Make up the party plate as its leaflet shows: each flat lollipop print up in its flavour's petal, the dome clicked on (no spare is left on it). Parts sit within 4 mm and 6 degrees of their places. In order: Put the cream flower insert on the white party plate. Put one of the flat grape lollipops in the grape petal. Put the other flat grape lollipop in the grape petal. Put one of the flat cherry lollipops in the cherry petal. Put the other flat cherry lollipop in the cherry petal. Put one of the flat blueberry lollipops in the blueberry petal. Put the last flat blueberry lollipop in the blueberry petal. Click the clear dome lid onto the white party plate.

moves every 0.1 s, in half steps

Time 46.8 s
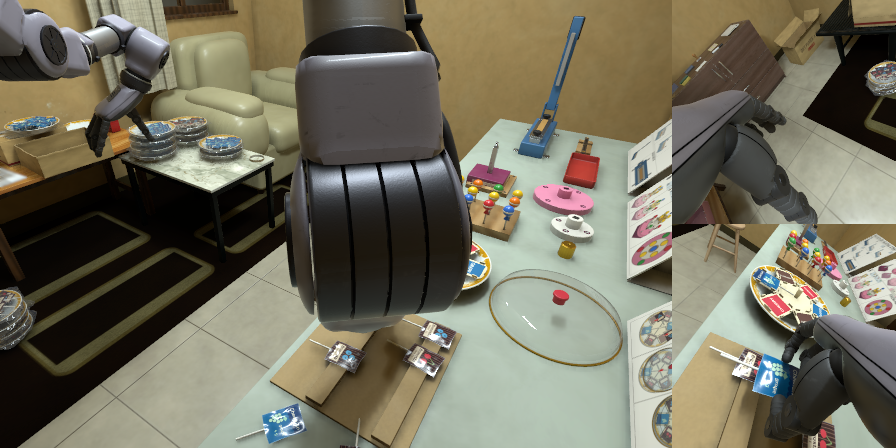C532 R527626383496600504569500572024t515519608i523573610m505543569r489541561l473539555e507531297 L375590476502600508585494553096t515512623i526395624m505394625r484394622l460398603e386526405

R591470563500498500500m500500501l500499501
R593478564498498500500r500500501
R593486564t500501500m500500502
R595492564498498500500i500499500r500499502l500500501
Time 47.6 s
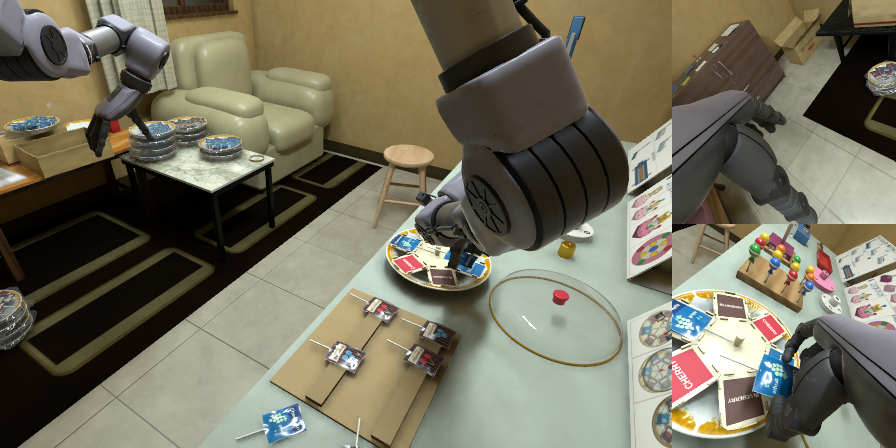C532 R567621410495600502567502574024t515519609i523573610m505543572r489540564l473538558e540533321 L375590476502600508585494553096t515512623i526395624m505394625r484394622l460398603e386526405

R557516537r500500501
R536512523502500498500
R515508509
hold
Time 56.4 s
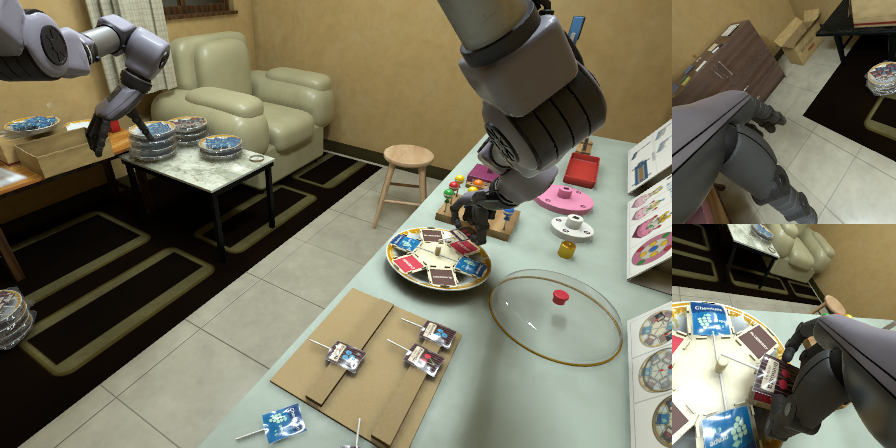C532 R576623434496600499476500597024t515520609i523574610m505543569r489541561l473539555e552530351 L375590476502600508585494553096t515512623i526395624m505394625r484394622l460398603e386526405

R522512522500484502500
R509510515500490502500
R502506504
hold
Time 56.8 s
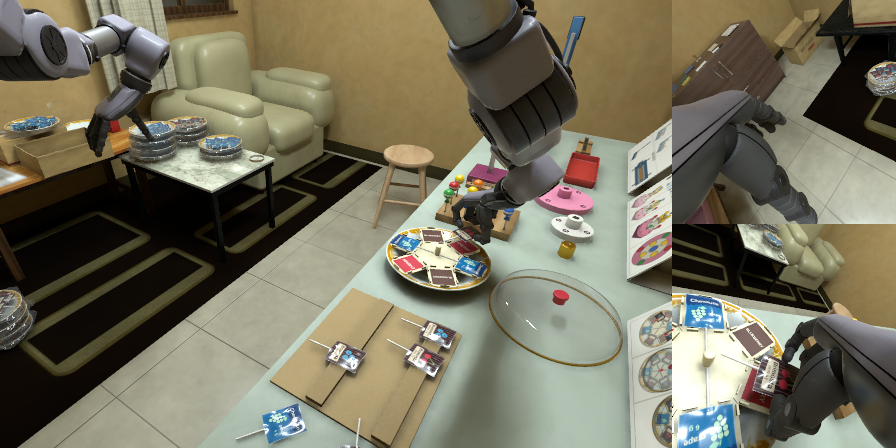C532 R578624436495600498470500595024t515520609i523574610m505543569r489541561l473539555e551530361 L375590476502600508585494553096t515512623i526395624m505394625r484394622l460398603e386526405

hold
hold
R500506502
R500514500
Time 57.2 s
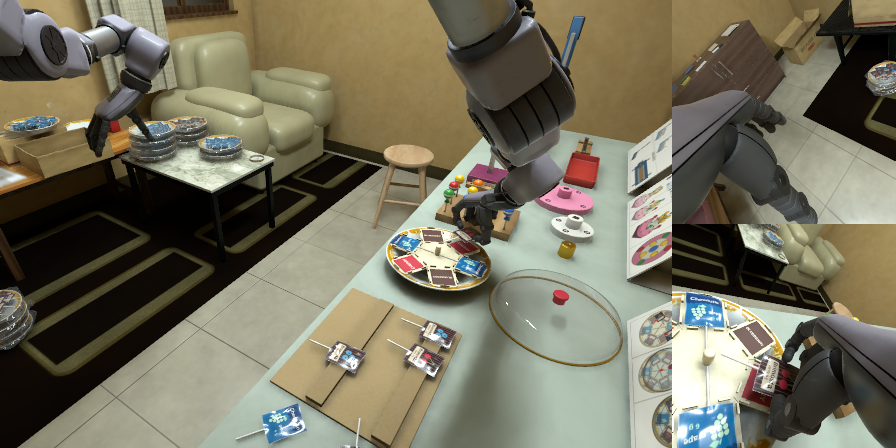C532 R578625437495600498470500595024t515520609i523574610m505543569r489541561l473539555e551530362 L375590476502600508585494553096t515512623i526395624m505394625r484394622l460398603e386526405

R498522500
R498528500
R496528500
R498522500498500498500
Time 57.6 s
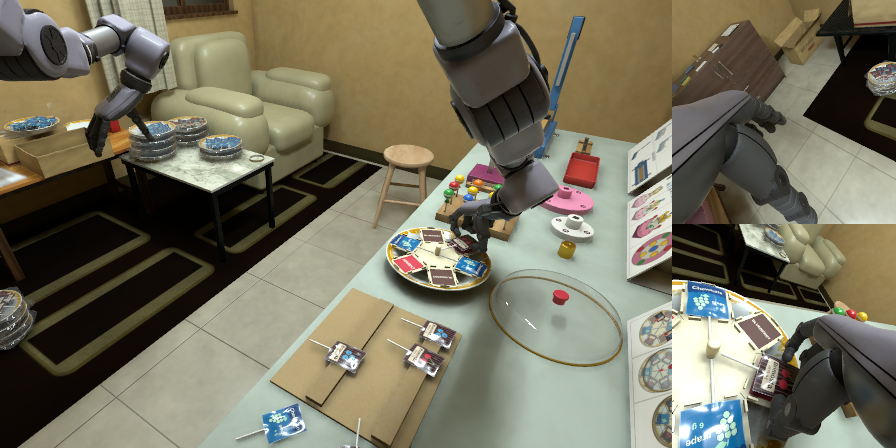C532 R577631436495600498470500595024t515520609i523574610m505543569r489541561l473539555e548531369 L375590476502600508585494553096t515512623i526395624m505394625r484394622l460398603e386526405

R498514498
R498506500
hold
R500502500
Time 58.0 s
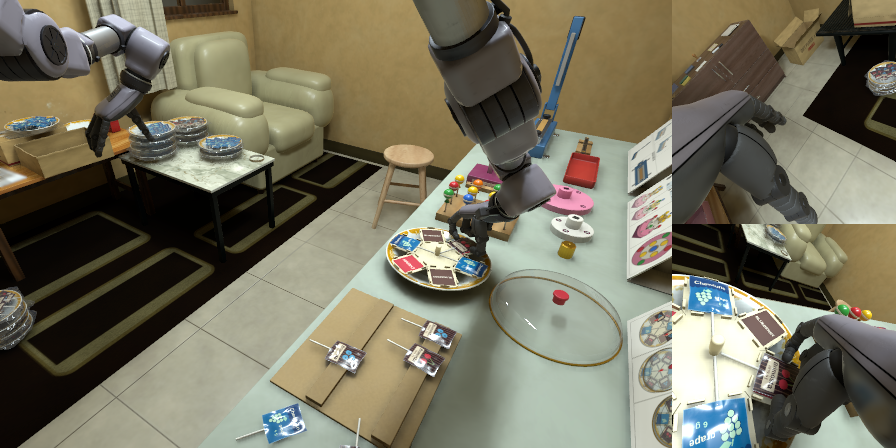C532 R577632436496600498470501595024t515520609i523574610m505543569r489541561l473539555e547531371 L375590476502600508585494553096t515512623i526395624m505394625r484394622l460398603e386526405

hold
hold
Rt500502499i500498499
Rt500501500i500499500m500500501r500500501l500499501
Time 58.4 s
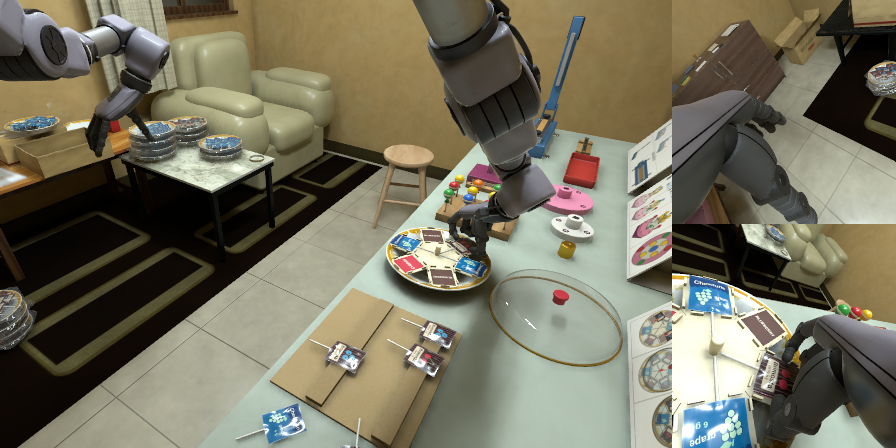C532 R577632436496600498470501595024t515520609i523574609m505543569r489541562l473539555e546531372 L375590476502600508585494553096t515512623i526395624m505394625r484394622l460398603e386526405

Rt500498500i500501500m500500503r500499503l500499503
Rt500496500i500503500m500500505r500499504l500499504
Rt500495499
Rt500497500r500500502
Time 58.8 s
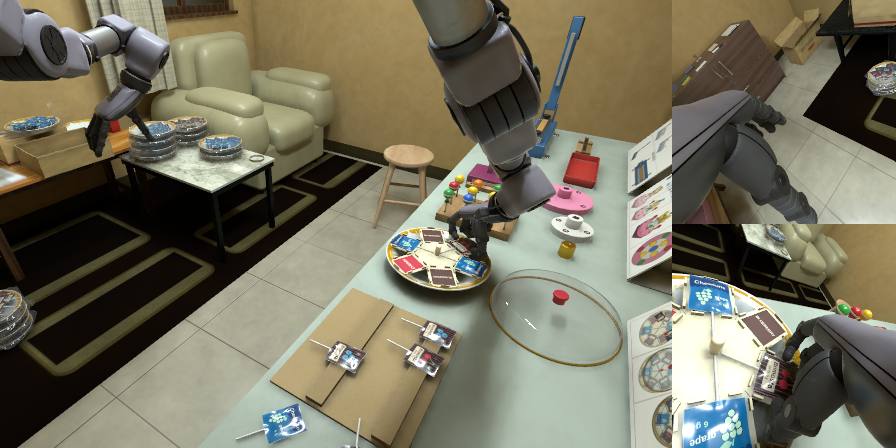C532 R577632436496600498470501595029t515516608i524577609m505543573r489540565l473538559e546531372 L375590476502600508585494553096t515512623i526395624m505394625r484394622l460398603e386526405

hold
hold
R500498500
R502492500502500500500
R504482496502498500500
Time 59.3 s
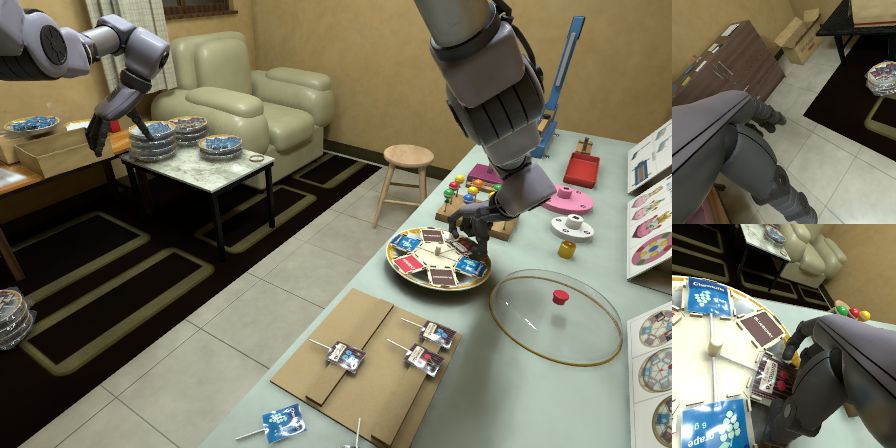C532 R577631436496600498470500595030t515515609i524577609m505543574r489540566l473538559e547531370 L375590476502600508585494553096t515512623i526395624m505394625r484394622l460398603e386526405

R497462482502486502500
R487444465502470502500
R469438437500448500500
R451444414498430500500
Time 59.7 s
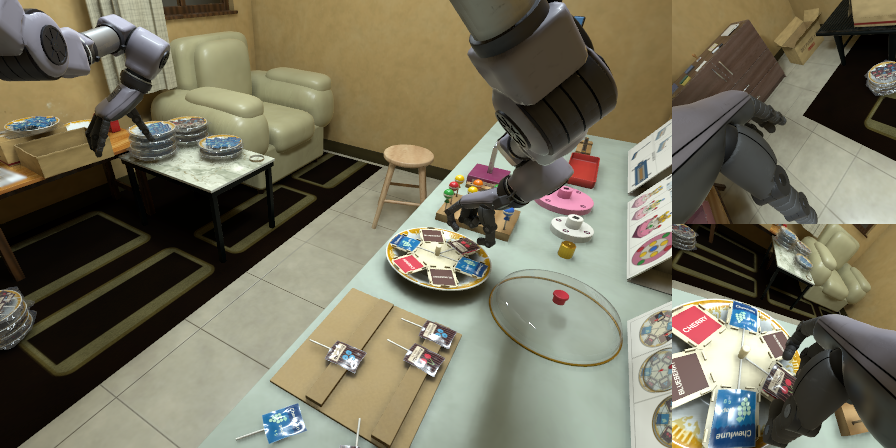C532 R574621429496600498450500586030t515515609i524577609m505543574r489540566l473538559e555527354 L375590476502600508585494553096t515512623i526395624m505394625r484394622l460398603e386526405

R440460399496418500500
R436472391496412500500
R439484389496412502500
R441494387498410502500
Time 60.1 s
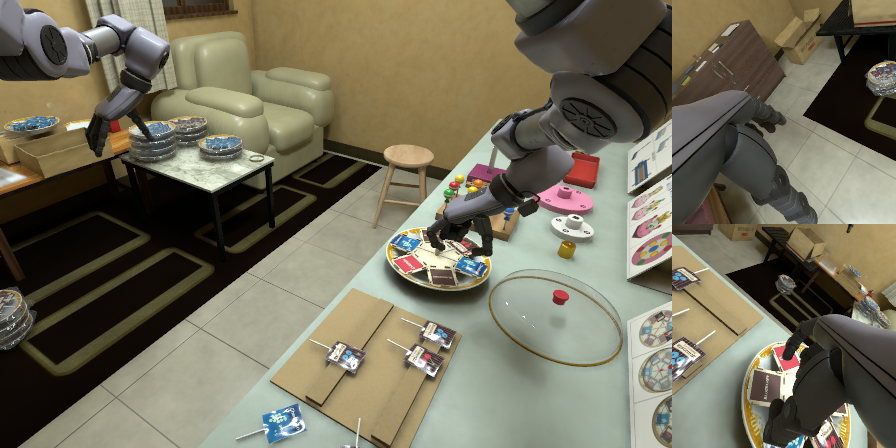C532 R561614405501600494408503539030t515515609i524577609m505543574r489540566l473538559e563518340 L375590476502600508585494553096t515512623i526395624m505394625r484394622l460398603e386526405

R441504389498410504500
R443512389498410504500
R445522387500410504500
R448530392500414504500
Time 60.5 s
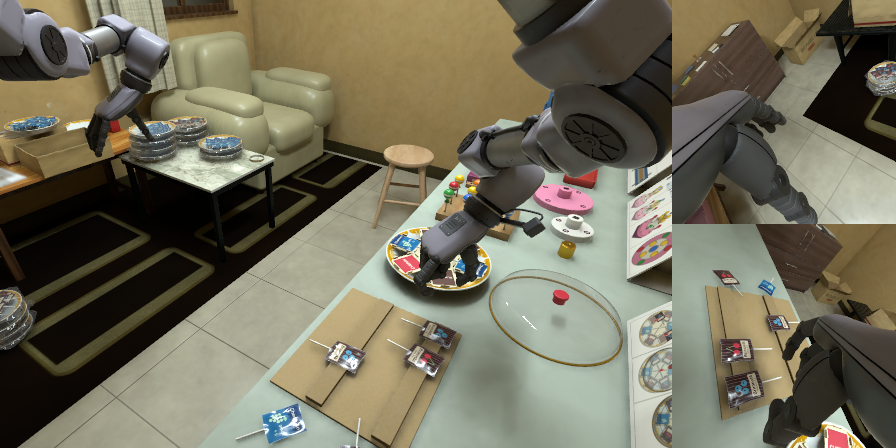C532 R547617378503600496406502465030t515515609i524577609m505543574r489540566l473538559e559520330 L375590476502600508585494553096t515512623i526395624m505394625r484394622l460398603e386526405

R452544402498422502500
R458554416498434500500
R468550443498454500500
R480538468498472500500
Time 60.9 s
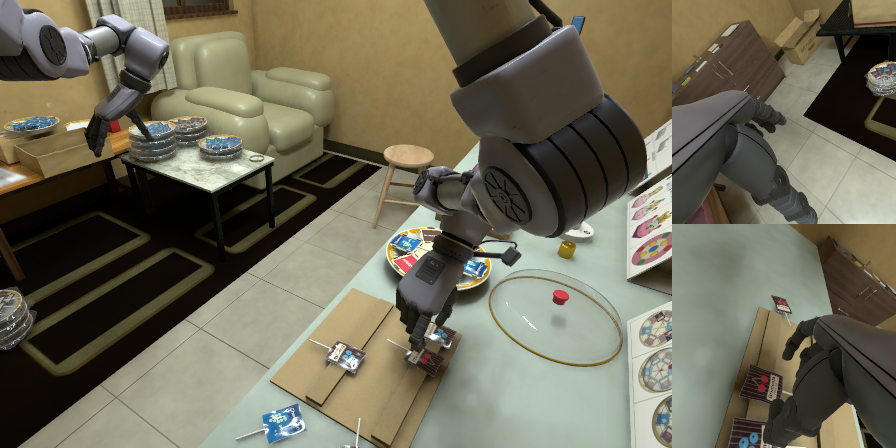C532 R540627363503600497429501430030t515515609i524577609m505543574r489540566l473538559e543531321 L375590476502600508585494553096t515512623i526395624m505394625r484394622l460398603e386526405

R491522487
R496508496498496498500
hold
hold
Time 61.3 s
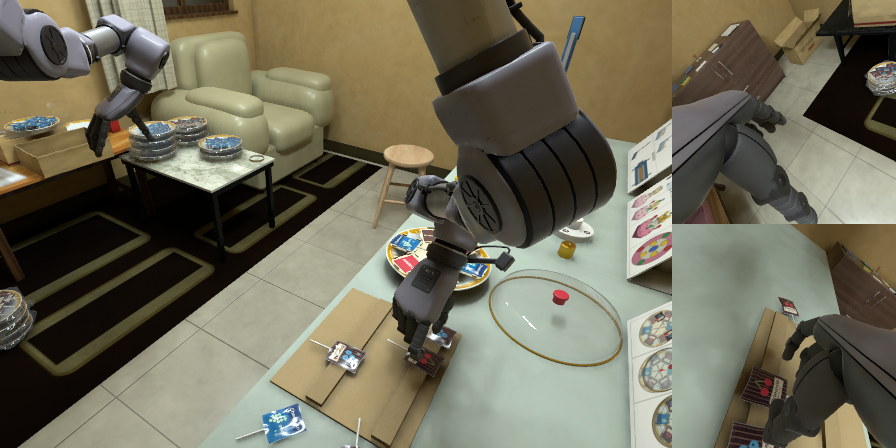C532 R539629362504600497431501427030t515515609i524577609m505543574r489540566l473538559e539534321 L375590476502600508585494553096t515512623i526395624m505394625r484394622l460398603e386526405

R498508500t500498502i500502502
R500516500i500502503
R498528502
R500536500
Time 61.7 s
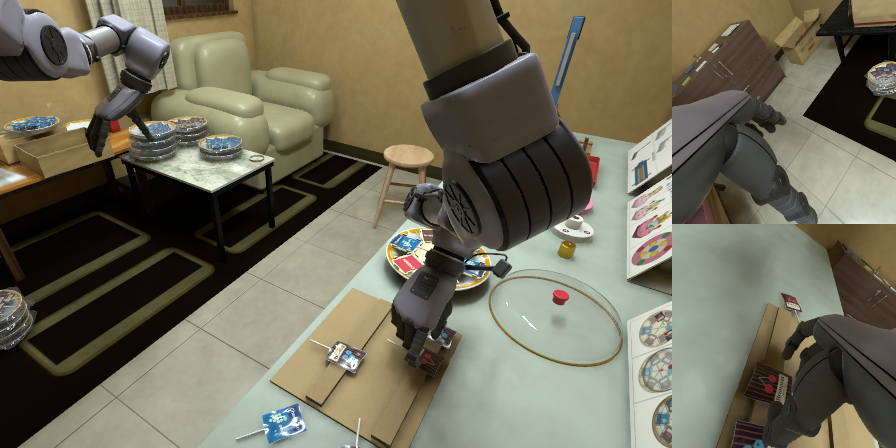C532 R539633362504600497431501427033t515513610i524579612m505543574r489540566l473538559e536536323 L375590476502600508585494553096t515512623i526395624m505394625r484394622l460398603e386526405

R498534500
R500528500502500500500
R500520500
R500510500500500500500
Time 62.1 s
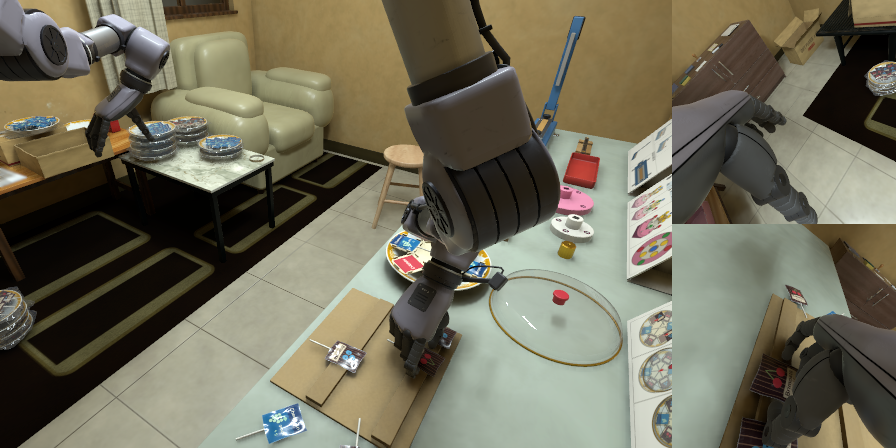C532 R539639362504600497431500427033t515513610i524579611m505543574r489540566l473538559e533539326 L375590476502600508585494553096t515512623i526395624m505394625r484394622l460398603e386526405

R500506500
R500506500t500500501
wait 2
Rt501504498i500496498
Rt500505498i499495498
Rt500505498
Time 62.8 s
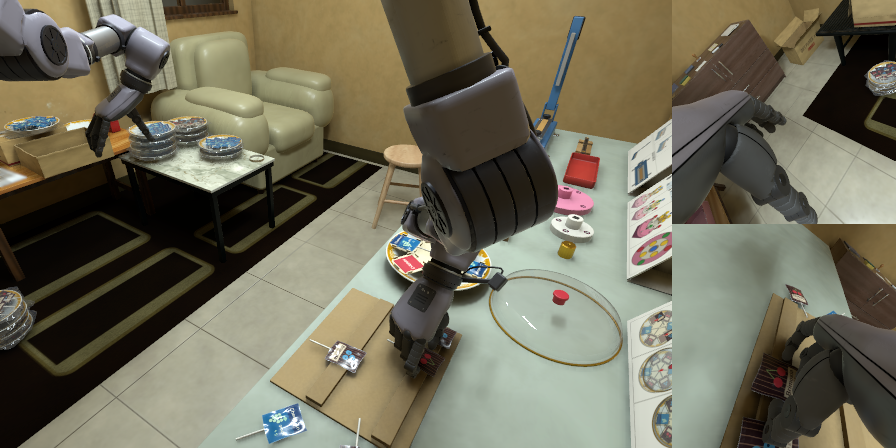C532 R539639362504600497431500427029t516516609i524576610m505543574r489540566l473538559e532539327 L375590476502600508585494553096t515512623i526395624m505394625r484394622l460398603e386526405

Rt500501500i500499500
Rt500503500i500497500m500500498r500500498l500500499
Rm500500497r500500497l500500498
Rm500500497r500500497l500500497
R500496500m500500497r500500497
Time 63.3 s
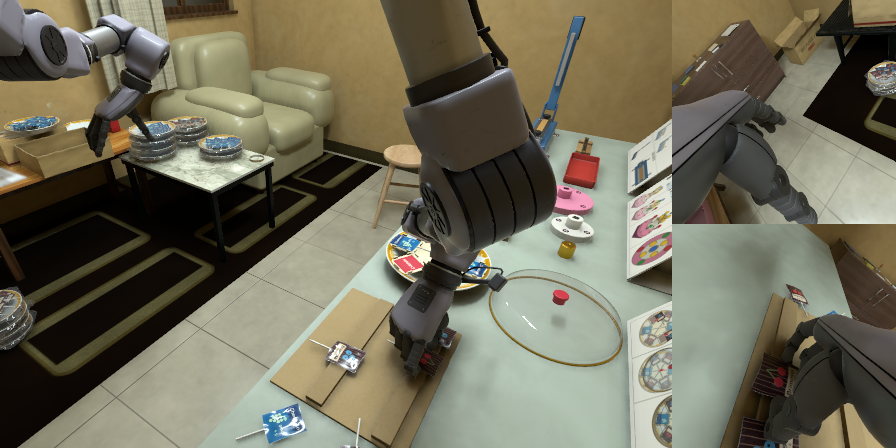C532 R539639362504600497431500427027t515518608i523575609m505544571r489540563l473538557e532539327 L375590476502600508585494553096t515512623i526395624m505394625r484394622l460398603e386526405

R502486504500504500500r500501498l500501498
R505470510500510500500i500497500
R506454523502524502500t501503499m500500499
R505444539502542502500
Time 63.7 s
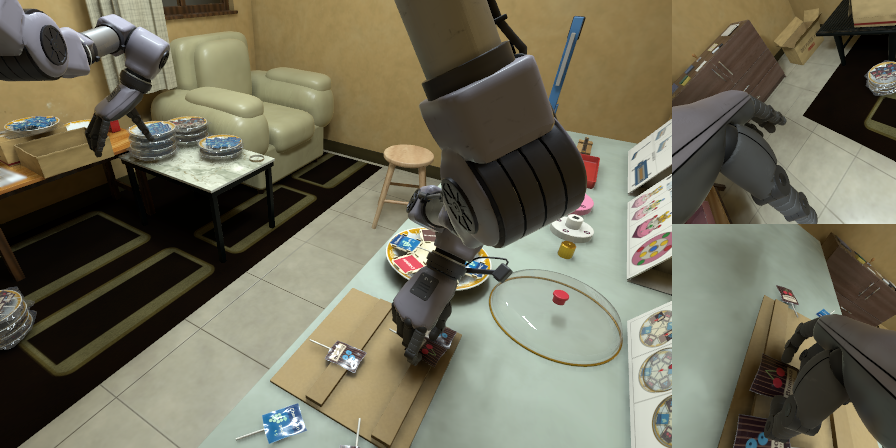C532 R539633364503600497425501434025t515519609i523573610m505544569r489541561l473539555e538535325 L375590476502600508585494553096t515512623i526395624m505394625r484394622l460398603e386526405

R503444558500560500500
R500454572500574500500t500502500
R500468576500580498500t500501500i500498499m500500501r500500501l500500501
R504476577500582498500m500500502
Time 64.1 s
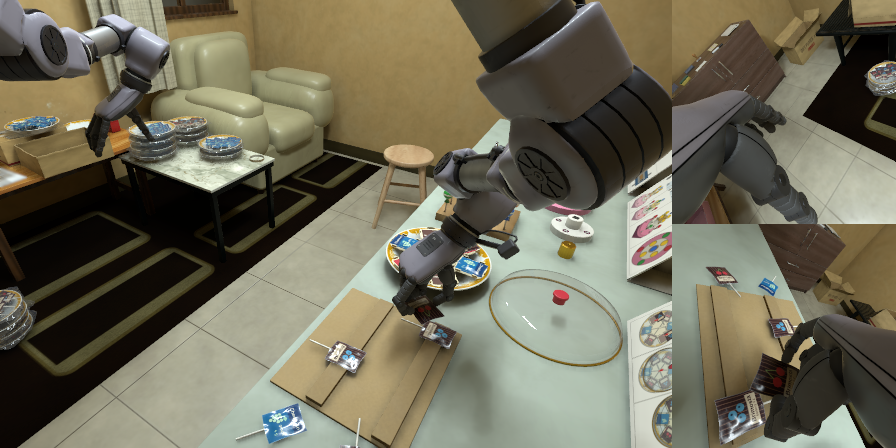C532 R540624377503600496404502472025t516519608i523574610m505544569r489541561l473539555e551526326 L375590476502600508585494553096t515512623i526395624m505394625r484394622l460398603e386526405

R504484579500582500500r500499502l500499502
R504488583500586500500i500499500m500500502
R504492581502584500500
R506496579502582500500t500501500m500500502r500500501l500500501
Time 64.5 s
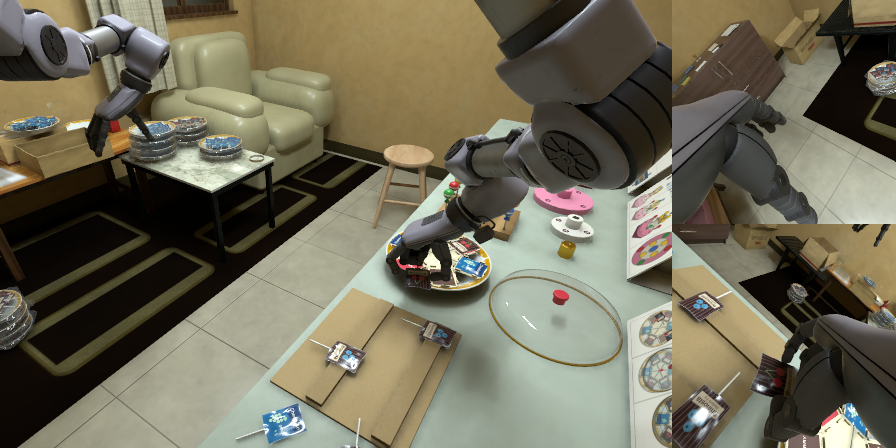C532 R540621394501600493406503533025t516519609i523573610m505543571r489540563l473538557e555523328 L375590476502600508585494553096t515512623i526395624m505394625r484394622l460398603e386526405

R508500579502584502500
R506504575504578502500r500500501
R505510567506572502500
R503514558506562502500
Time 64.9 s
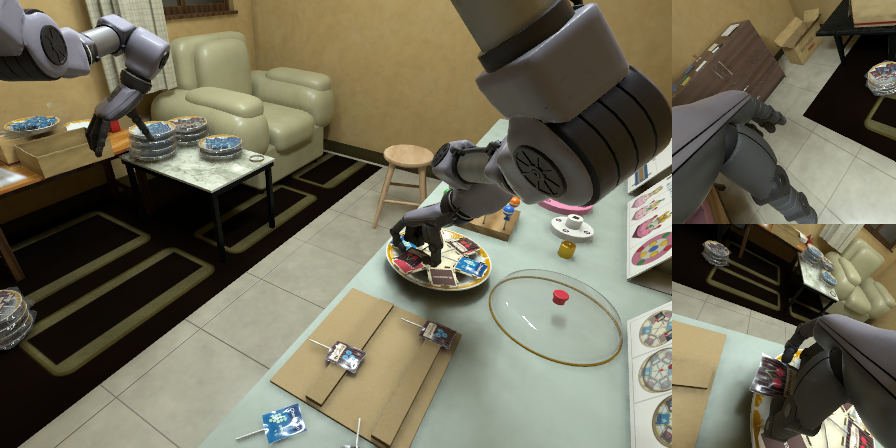C532 R542621412495600495446501584025t515519609i523573610m505543573r489540564l473538558e549528328 L375590476502600508585494553096t515512623i526395624m505394625r484394622l460398603e386526405

R502516546504550500500
R500514530500532496500
R499510516500516496500
hold
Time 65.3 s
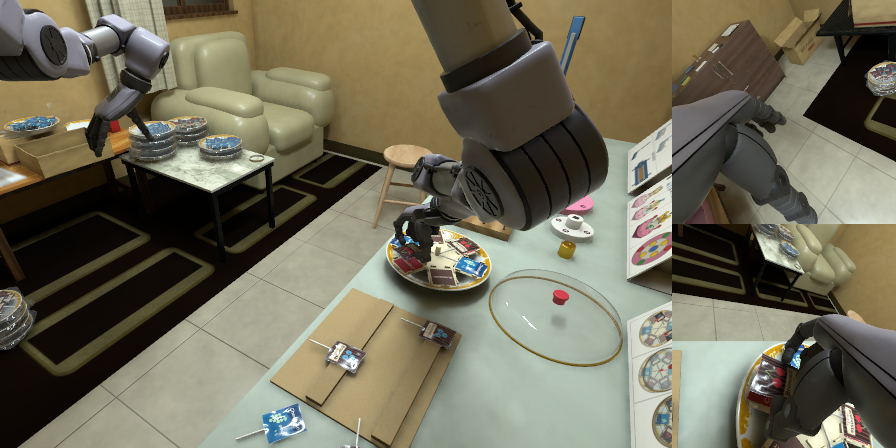C532 R542624419495600497469501595025t515519609i523573610m505543573r489540565l473538558e541535329 L375590476502600508585494553096t515512623i526395624m505394625r484394622l460398603e386526405

R500500500500502498500
R500500500
hold
R500504500502500500500
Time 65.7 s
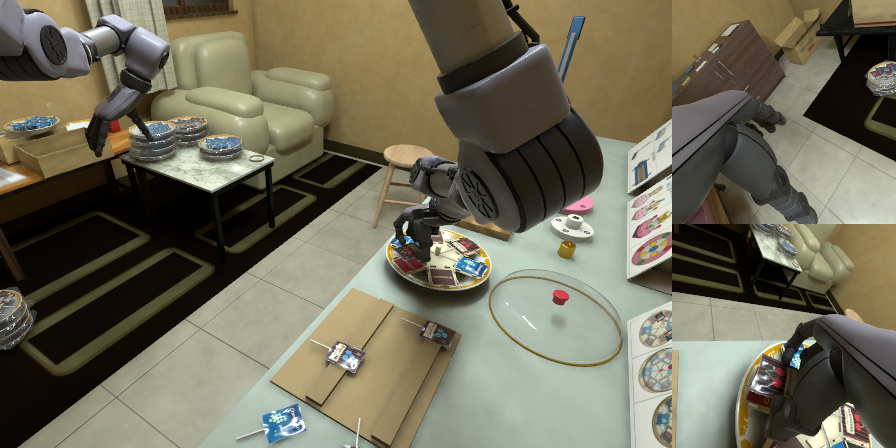C532 R542624419495600497470501595025t515519609i523573610m505543573r489540565l473538558e541535329 L375590476502600508585494553096t515512623i526395624m505394625r484394622l460398603e386526405

R500510500502502500500
R502520500502504502500
R502526502504504502500
R504528500502504502500
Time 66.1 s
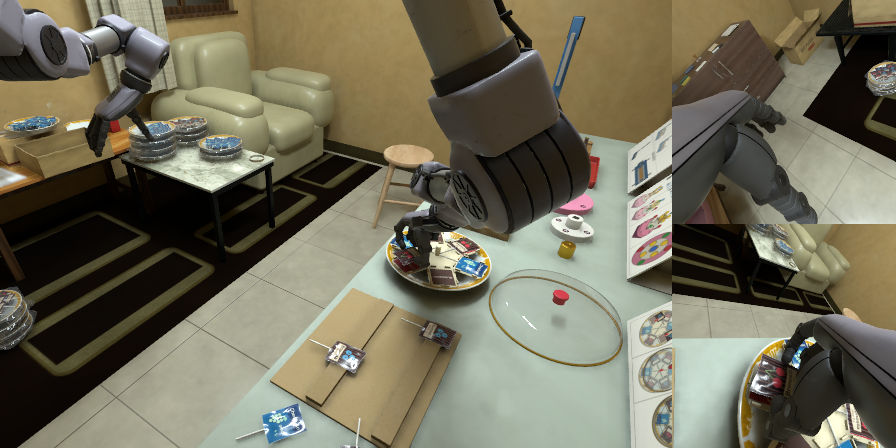C532 R542628419494600500472499596025t515519609i523573610m505543573r489540565l473538558e539536330 L375590476502600508585494553096t515512623i526395624m505394625r484394622l460398603e386526405

R502526500
R502518502
R500510500
R500506500
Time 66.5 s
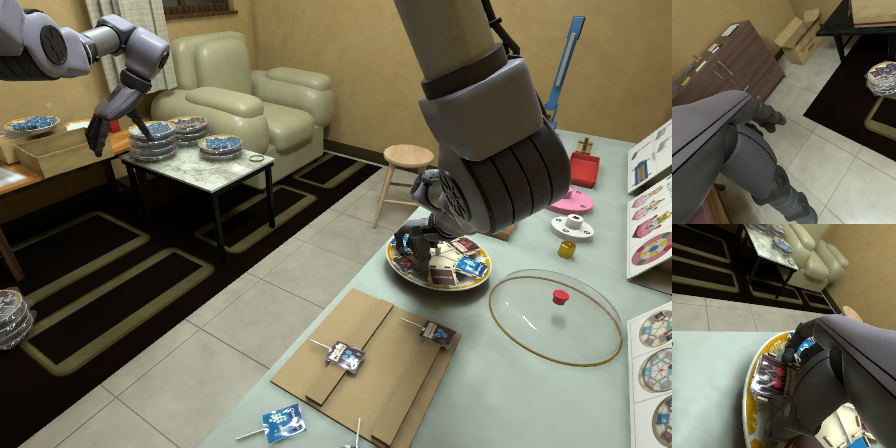C532 R542632419493600499473499596025t515519609i523573610m505543573r489540565l473538558e537538332 L375590476502600508585494553096t515512623i526395624m505394625r484394622l460398603e386526405

hold
hold
hold
Ri500500499m500500501r500500501l500500501
Rt500499500i500502500
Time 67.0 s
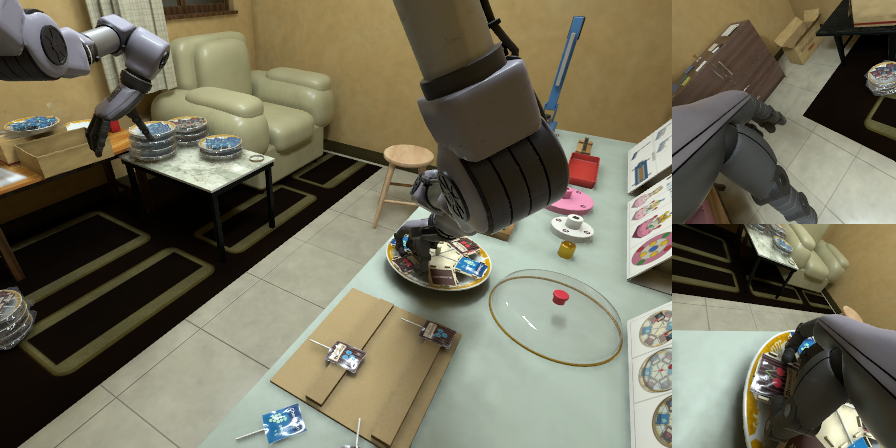C532 R542632419494600499473499596025t515519609i523573610m505543573r489540565l473538558e537538333 L375590476502600508585494553096t515512623i526395624m505394625r484394622l460398603e386526405

Rt500497500i500503500m500500501r500500501
Rt500496500i500504500
hold
Rt500499500
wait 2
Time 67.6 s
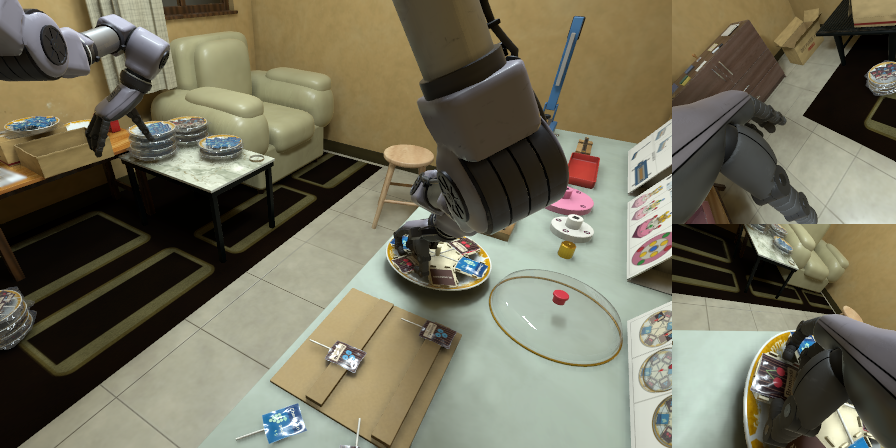C532 R542633419494600499473499596030t515515609i524578609m505543574r489540566l473538559e537538333 L375590476502600508585494553096t515512623i526395624m505394625r484394622l460398603e386526405

R502496500
R502490498
R503478492500490500500
R505464482500474500500
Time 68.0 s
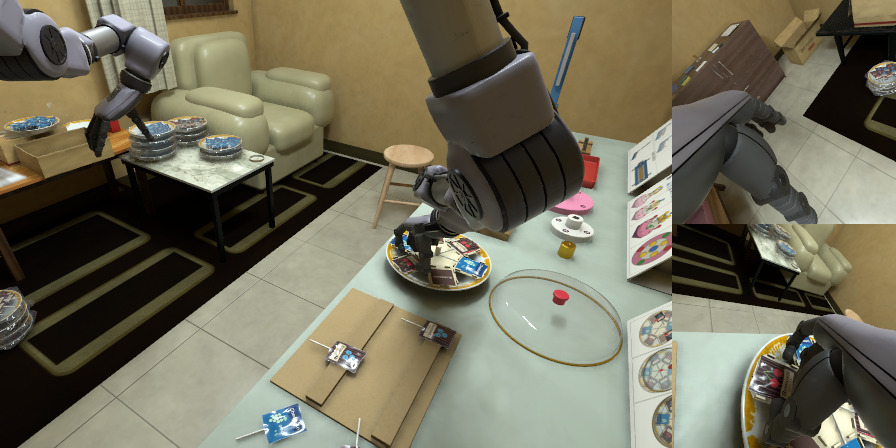C532 R543630419494600499470499595030t515516609i524578609m505543574r489540566l473538559e539537331 L375590476502600508585494553096t515512623i526395624m505394625r484394622l460398603e386526405

R507458468498454500500
R504460454496432498500
R502468446496418496500
R502478444496414496500
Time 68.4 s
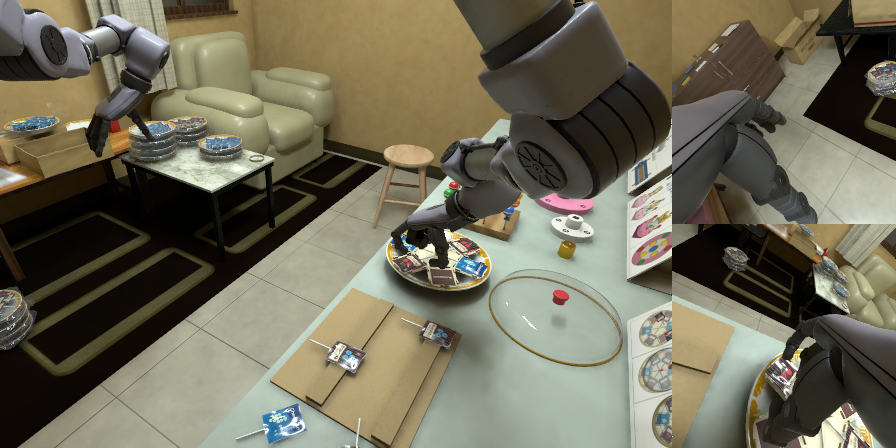C532 R544621408499600495425502566030t515516609i524578609m505543574r489540566l473538559e552527331 L375590476502600508585494553096t515512623i526395624m505394625r484394622l460398603e386526405

R503486440496412496500
R505492438498410498500
R507500438498410500500
R507504438498412500500
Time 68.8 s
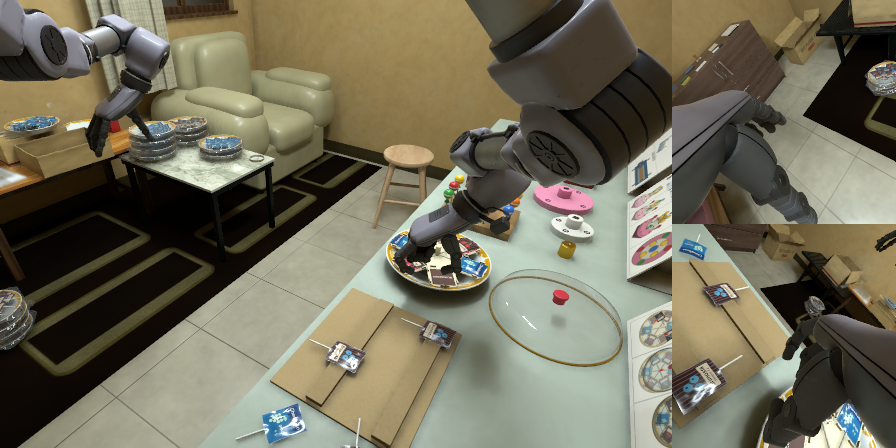C532 R545620395505600496400505505030t515515609i524578609m505543574r489540566l473538559e555525333 L375590476502600508585494553096t515512623i526395624m505394625r484394622l460398603e386526405

R507510438500410500500
R509514440500412500500
R509522440500414500500
R506534444498420498500
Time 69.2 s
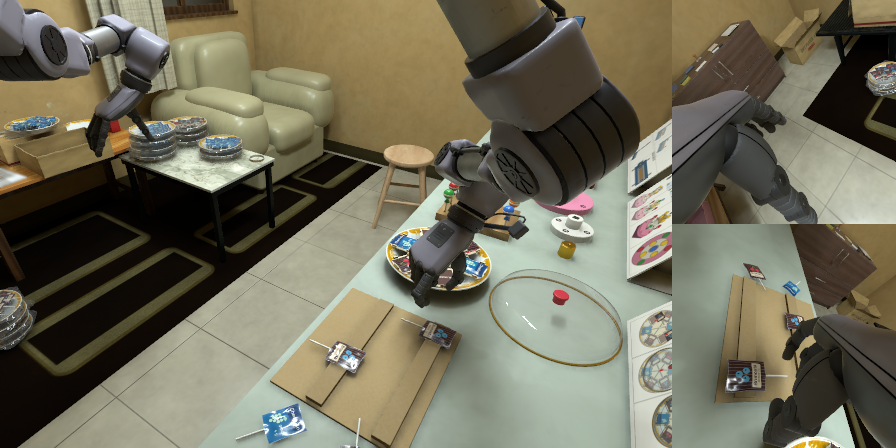C532 R547624382506600501417505444030t515515609i524578609m505543574r489540566l473538559e549530333 L375590476502600508585494553096t515512623i526395624m505394625r484394622l460398603e386526405

R504538454498432498500
R498532472498456498500
R501520482498474498500
R501508492
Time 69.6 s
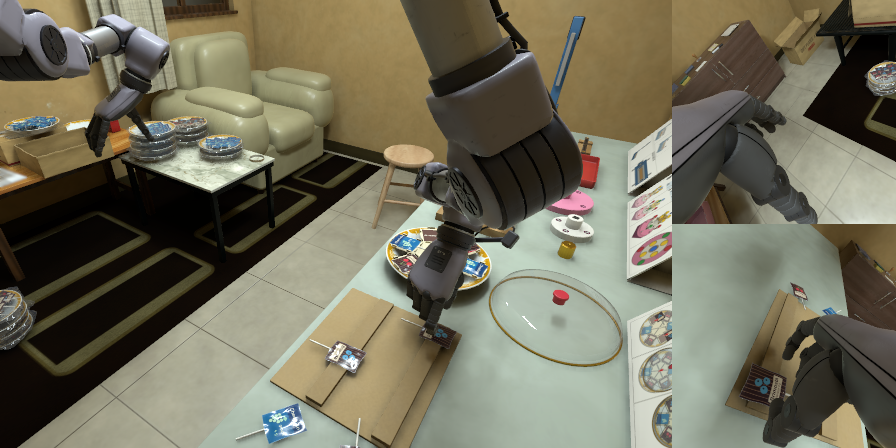C532 R547630376506600502437505422030t515515609i524578609m505543574r489540566l473538559e540537333 L375590476502600508585494553096t515512623i526395624m505394625r484394622l460398603e386526405

R500502498500498498500
hold
hold
R500508502t500498503i500502503
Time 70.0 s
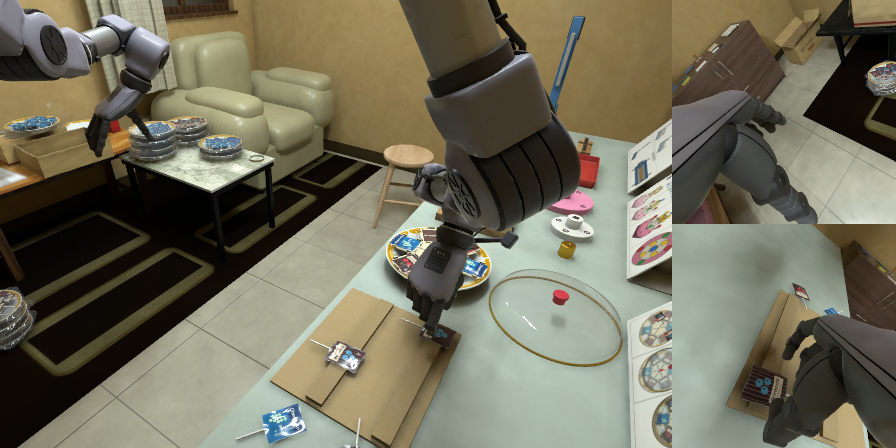C532 R548630376507600502437506422030t515515609i524578610m505543574r489540566l473538559e539537332 L375590476502600508585494553096t515512623i526395624m505394625r484394622l460398603e386526405

R500516502
R500526500t500498502
R500534498
R502534500498500498500
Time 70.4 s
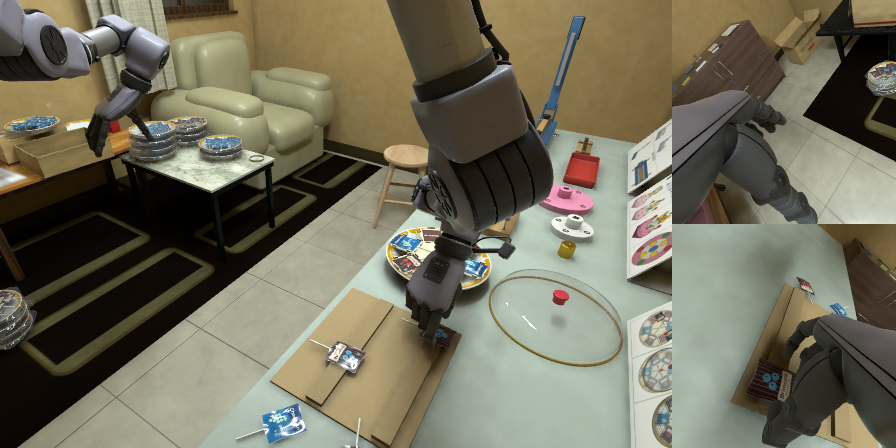C532 R548636376507600502437506422034t515513611i524580612m505543574r489540566l473538559e536540336 L375590476502600508585494553096t515512623i526395624m505394625r484394622l460398603e386526405

R500528502
R500518500
R500510498
R500508500
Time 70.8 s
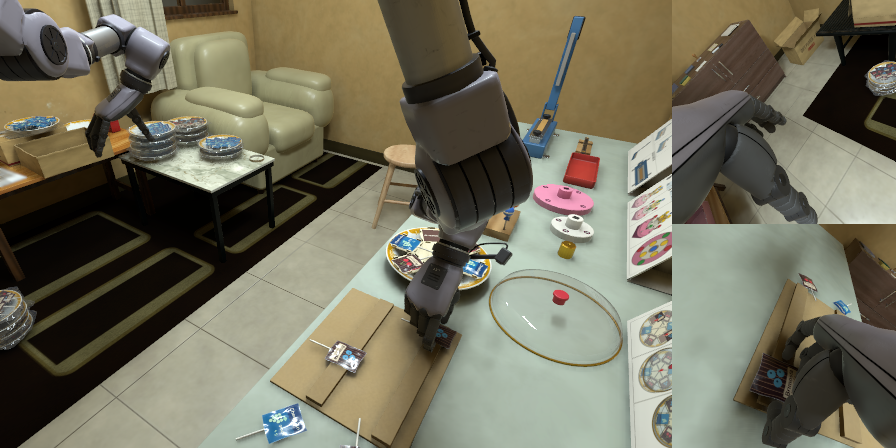C532 R548639376507600501437505422033t515513611i524579610m505543574r489540566l473538559e533541339 L375590476502600508585494553096t515512623i526395624m505394625r484394622l460398603e386526405

R500508500
Ri500501503
hold
Rt500502497i500498500
Rt500505497i499495499
Rt500505498
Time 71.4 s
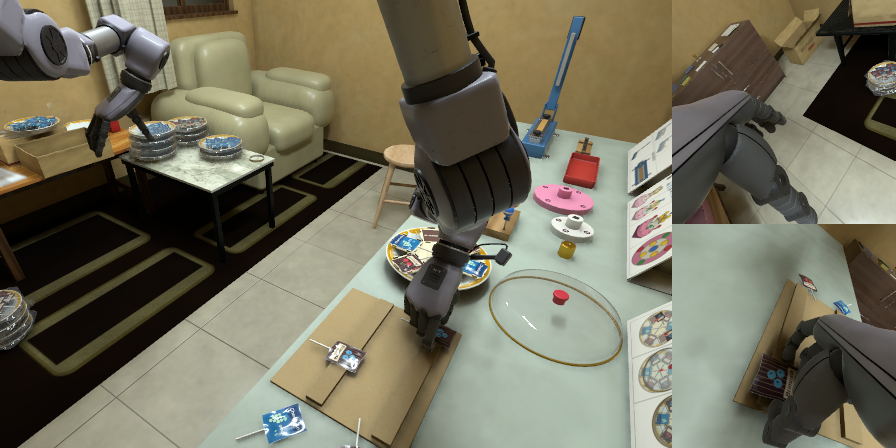C532 R547639376507600500437504422030t515515609i524577609m505543574r489540566l473538559e533542339 L375590476502600508585494553096t515512623i526395624m505394625r484394622l460398603e386526405

Rt500501500i500499500
Rt500503499i500497500m500500498r500500499l500500499
Rm500500497r500500497l500500498
Rm500500497l500500497
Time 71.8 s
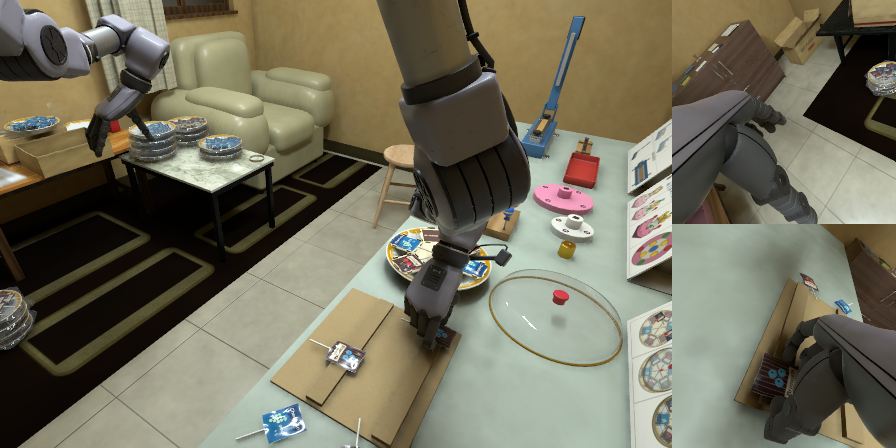C532 R548639376507600501437505422026t515518608i523575608m505544572r489540565l473538558e533542339 L375590476502600508585494553096t515512623i526395624m505394625r484394622l460398603e386526405

R500500502m500500497r500500497
R500494502r500501498
R502478504502502500500
R505462510500508500500i500498500l500501499
